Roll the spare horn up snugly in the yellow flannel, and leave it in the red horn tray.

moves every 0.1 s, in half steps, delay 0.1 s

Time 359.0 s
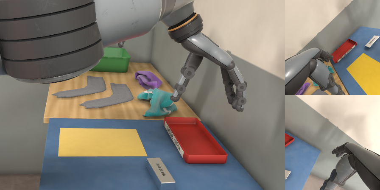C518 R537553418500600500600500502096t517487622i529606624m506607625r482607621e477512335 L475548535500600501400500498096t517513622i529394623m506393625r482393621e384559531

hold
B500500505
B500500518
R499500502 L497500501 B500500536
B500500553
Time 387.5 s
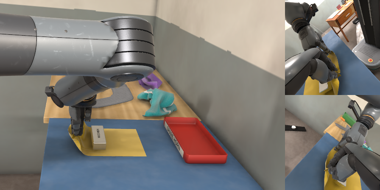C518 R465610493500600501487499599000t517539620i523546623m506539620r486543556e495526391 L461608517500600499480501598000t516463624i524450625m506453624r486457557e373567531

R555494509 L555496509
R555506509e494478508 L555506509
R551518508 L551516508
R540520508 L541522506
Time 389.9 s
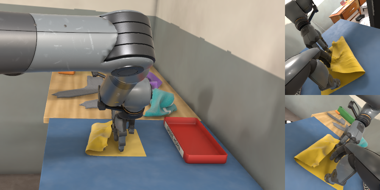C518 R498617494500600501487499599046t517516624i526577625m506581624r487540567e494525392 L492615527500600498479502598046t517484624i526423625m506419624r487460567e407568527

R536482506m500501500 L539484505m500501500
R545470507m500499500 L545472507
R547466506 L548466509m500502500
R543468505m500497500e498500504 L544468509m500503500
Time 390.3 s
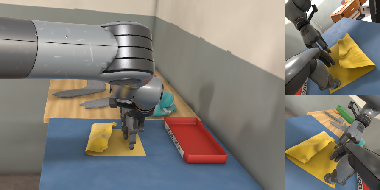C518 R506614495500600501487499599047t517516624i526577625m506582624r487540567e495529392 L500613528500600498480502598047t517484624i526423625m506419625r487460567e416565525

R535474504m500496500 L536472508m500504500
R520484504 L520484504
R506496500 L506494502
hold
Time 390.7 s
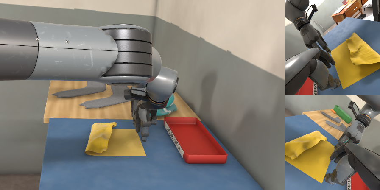C518 R513608496500600501487499599045t517516624i526577625m506578624r487540567e494529392 L508607530500600499480501598045t517484624i526423625m506422625r487460567e426559522

hold
R474494505502500501500
R447490508504502502500
R424486512504502500500
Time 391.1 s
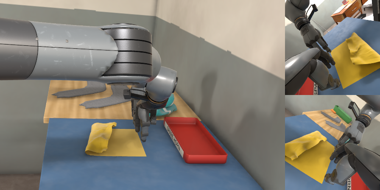C518 R511608497499600501487499599044t517516624i526577625m506577624r487540567e495529392 L508607530500600499480501598045t517484624i526423625m506423625r487460567e425559522

R410484513506502500500e493444512
R413488512506500500500e488444519
R422494507506500502500
R429500504
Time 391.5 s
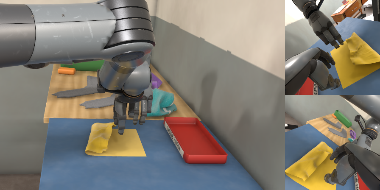C518 R494605500500600506488494599044t517516624i526577625m506577624r487540567e493518394 L508607530500600499480501598044t517484624i526423625m506423625r487460567e425559522

R432506502504500502500
R434508503504500502500
R443508503504500502500
R462516502
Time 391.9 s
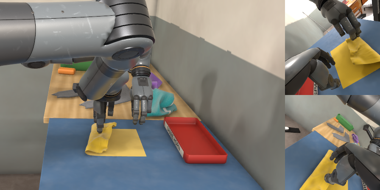C518 R479606501499600508488492599044t517516624i526577625m506577624r487540567e493520394 L508607530500600499480501598044t517484624i526423625m506423625r487460567e425559522

R486526503502500501500
R503526503
R512520503
R516514502
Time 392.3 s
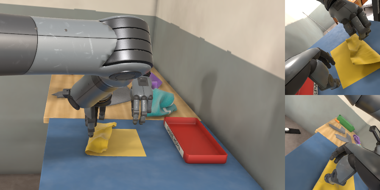C518 R474610502498600509488491599044t517516624i526577625m506577624r487540567e494527394 L508607530500600499480501598044t517484624i526423625m506423625r487460567e425559522

R516512502
R512506503
hold
hold
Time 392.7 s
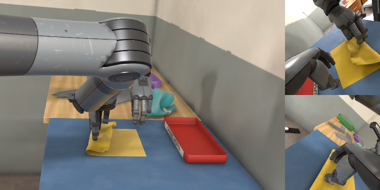C518 R477613502498600509488491599044t517516624i526577625m506577624r487540567e494528395 L508607530500600499480501598044t517484624i526423625m506423625r487460567e425559522

hold
hold
Rt499500500
hold
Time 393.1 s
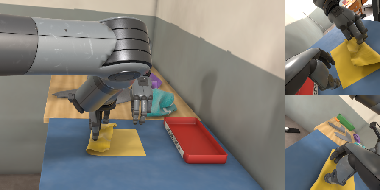C518 R477613502498600509488491599044t517516624i526577625m506577624r487540567e494528395 L508607530500600499480501598044t517484624i526423625m506423625r487460567e425559522

R502502501
R508502501
R514502502
R518502503
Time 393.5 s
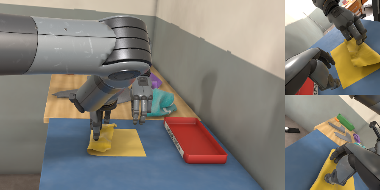C518 R478613503498600509488491599044t517517624i526577625m506577624r487540567e493527395 L508607530500600499480501598044t517484624i526423625m506423625r487460567e425559522

R518502503
R518502503
R518502503
R518502503
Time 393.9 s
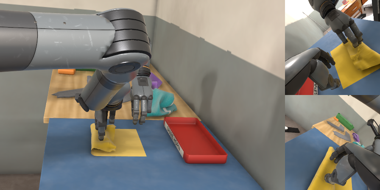C518 R482613503498600509488491599044t517517624i526577625m506577624r487540567e493525397 L508607530500600499480501598044t517484624i526423625m506423625r487460567e425559522

R518500503e494482510
R519494501t499500499e493476512
R522486498
R528480490498500499500e494466504
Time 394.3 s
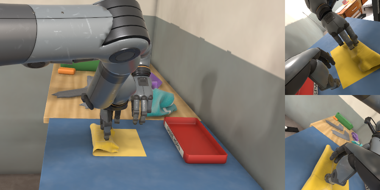C518 R486612503498600509488491599044t516517623i526577625m506577624r487540567e491521399 L508607530500600499480501598044t517484624i526423625m506423625r487460567e425559522

R539480484496500498500t501500500e499474491
R551482482494500498500t501500501
R564488481492500499500
R575496481492500499500
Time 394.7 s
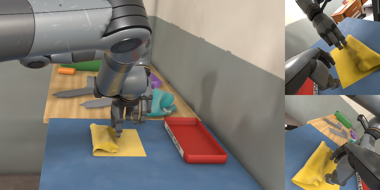C518 R496608500499600506488494599044t517517623i526577625m506577624r487540567e492516397 L508607530500600499480501598044t517484624i526423625m506423625r487460567e425559522

R578502484494500500500
R565504488494500500500
R549504492
R525500497
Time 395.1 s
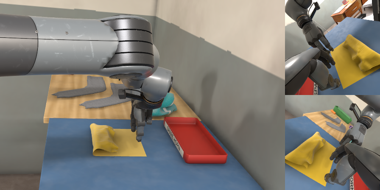C518 R511609496499600501488499599044t517517624i526577625m506577624r487540567e494526393 L508607530500600499480501598044t517484624i526423625m506423625r487460567e425559522

hold
hold
hold
R501518503 L501518498
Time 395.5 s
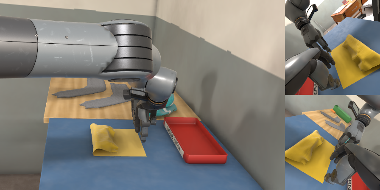C518 R513609496499600501488499599044t517517624i526577625m506577624r487540567e494528393 L508607530500600499480501598044t517484624i526423625m506423625r487460567e425559522

R500534504e494516515 L500534496502502501500
R500540504 L500540496
R503534503 L501536498
R499532502 L501532498
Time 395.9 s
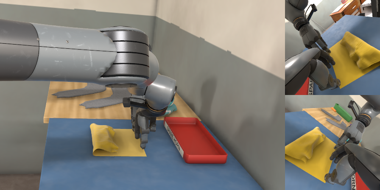C518 R513615497499600501488499599044t517517624i526577625m506577624r487540567e493531395 L508614529500600500481500598044t517484624i526423625m506423625r487460567e426561521

R500526500 L499526497
R500524500 L500524500
R500522500 L500522500
R500518500498500499500 L498520499
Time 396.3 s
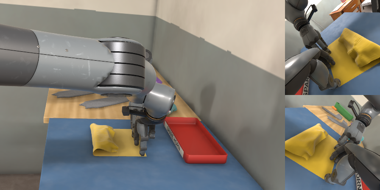C518 R513620497500600501488499599045t517516624i526577625m506577624r487540567e492536396 L508619529500600500481500598045t517484624i526423625m506423625r487460567e427562519

hold
Lm500499500
L499520502
Rt500503500i500497500m500497500 Lt500497500i500502500m500503500
R499516502t500505500i500495500m500495500 L500518500499500502500t500495500i500505500m500505500
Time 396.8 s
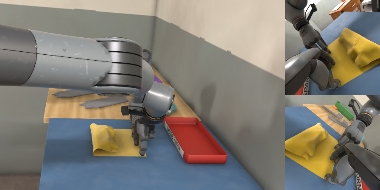C518 R513620497500600500488500599044t517517624i526577625m506577624r487540567e492536397 L508619529501600500481500598045t517484624i526423624m506424624r487460567e428562519

R500516504499500502500 L500516500
R500516504i500495500m500495500 L500516500m500505500
R500516504502498501500t501506500i500495500m500495500 L500516500t500494500i500505500m500505500
R500514504i500495500m500495500 L501514498m500505500
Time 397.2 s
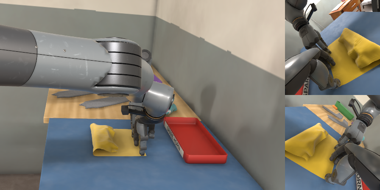C518 R513620497500600500489500599040t516517624i526574625m506572624r487540567e492536398 L508619528500600500481500598040t516484624i526425625m506428624r487460567e427562519

R500512504502500501500i499494500m500495500 L502512496497500501500i500505500m500505500
R500512506504500502500t501507500m500495500 L500512496t501494500i500505500m500505500
R498510506i499493499m500495500 L500510496496500500500t501493500i500505500m500505500
R498508506t500508499i499494499m500495500 L500508496i500505500m500505500
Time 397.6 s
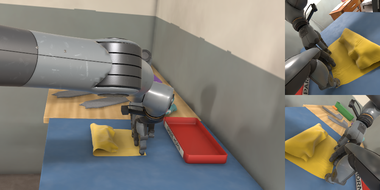C518 R513620498500600501488499599034t516517624i525569625m506565624r487540567e492536398 L508619527500600500481500598034t516482624i526430625m506435625r487460567e427563519

R497508507t501509499i500495500m500495500 L500508494t501492499i500505500m500505500
R497506507i500496500m500495500 L499506493t501491499i499505500m500505500
R498506506t501507500i500496500m500495500 L499506493i499505500m500505500
R498504506t501506500i500495500m500495500 L498504495t501493500i499505500m500505500
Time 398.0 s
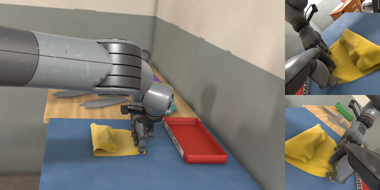C518 R512620499500600501488499599021t516523624i525562625m506559625r487540567e491537398 L508619526500600499481501598022t516477624i525436625m506441625r487460567e426563519

R498504506t500506500i500496500m500495500 L499504493i499506500m500505500
R498504506t500506500i500495500m500495500 Lt500494500i499506500m500505500
R496502505t500506500i500495500m500495500 L500502496t500493500i499506500m500505500
Rt500507500i500495500m500495500 Lt500493500i499506500m500505500
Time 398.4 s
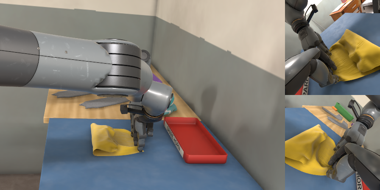C518 R512620500500600501488499599010t516528624i524557625m506553625r487540567e491537399 L508618525500600499481501598010t516472624i524443625m506447625r487460567e425564520

Rt500507500i500495500m500496500 Lt501493499i499507499
Rt500507500i500495500 Lt501492500i499506499m500503500
Rt501507500i500495499 Lt500493500
Rt501508499 Lt500494500
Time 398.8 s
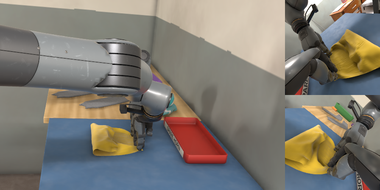C518 R511620501500600502488498599000t516534624i524552625m506548625r487540567e491537399 L508618525500600499481501598000t517464624i524450625m506452625r487460567e425564520

Rt501511497i500495499m500496498 Lt500491499
Rt503524491i499488495m500490494r500500497 L500504500i500502500m500501499
Rt505535484i499482492m500484490 Lt502482494i499508497m500507496r500500498
Rt505537481i498479490m500485490r500500497 Lt504470486i499515493m500513492r500500497
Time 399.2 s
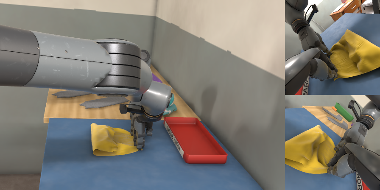C518 R511620501500600502488498599000t516537624i524551625m506546624r487540566e491537399 L508618525500600499481501598000t516461625i524451625m506452625r487460567e425564520

Rr500500497 Lt506463480i498520491m500517489r500500497
Rm500490493r500500497 Lm500516489r500500497
R497498501r500500497 L498498499r500500497
R489482500r500500497 L490482498r500500497
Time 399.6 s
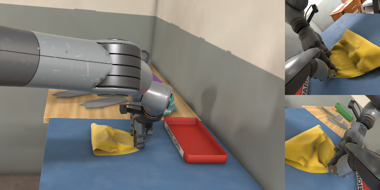C518 R511620501500600502488498599000t516541623i524551625m506541621r487540562e491537399 L508619525500600499481501598000t516457624i524451624m506454624r487460563e425564520

R482464497e508456490 L480464496r500500497
R473452493r500501497 L472452495r500500497e459498526
R468452493498500499500 L468452493
R470460494 L472460495r500499498
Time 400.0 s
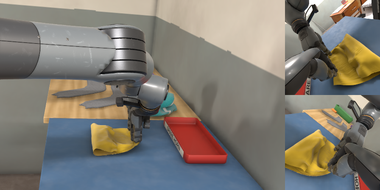C518 R508614500500600502488498599000t516542623i524551625m506542622r487541559e492529397 L504612524500600499481501598000t516457624i524451624m506454624r487460559e419565524

R478472495r500501499 L477470497500502500500
R488486497 Lt501500500i500498500m500495501r500498500
Rr500501499 L498496499r500500503
Li500499500m500496500r500501506
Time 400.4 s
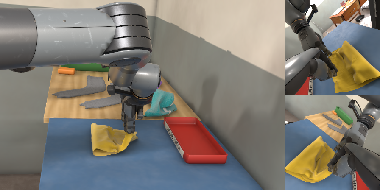C518 R503607500500600501488499599000t516542623i524551625m506542622r487542557e493522396 L499605523501600499482501598000t516458624i524450625m506453624r487458558e413564527

Lt501493498i500503499m500501499r500501506
R500500500 Lt501489497i500506498m500503498r500499498
Lt501492497i500505498r500500497
Lt501497499i500503499m500500499r500500497
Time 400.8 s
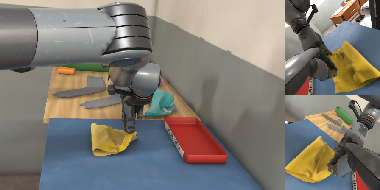C518 R503607500500600501488499599000t516542623i524551625m506542622r486543556e493522396 L499606523500600499482501598000t516457624i524448625m506450624r487459562e413564527

Lt500500499i500501499m500499500
Lt500499499r500500502
Lt500498499i500502499r500500503
Lt501496499i500503499m500501500
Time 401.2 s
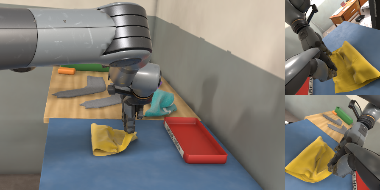C518 R503607500500600501488499599000t516542623i524551625m506542622r486543556e493522396 L499606523500600499482501598000t516458623i524447625m506449624r487459560e413564527

R503502499 L502500501t500497499i500502500
R513512501 L507500505t500506500i501494501m500492501r500500501
R520520504 L513502510t500519501i502479502m500480502r500501503
R524524505502500501500 L517504511t500523501i502480500m500476501r500501504
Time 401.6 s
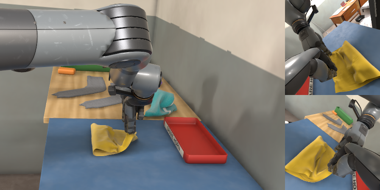C518 R504608500500600501488499599000t516542623i524551625m506542622r486543556e493523396 L500605524500600499481501598000t516459623i524446625m506448624r487459563e414564526

R523526503 L517504511t500520500i501485499m500482499
R520524499 L515502511t500511499i501492498m500491499
R515522500 L513502510t500504499
R512522498 L514502512
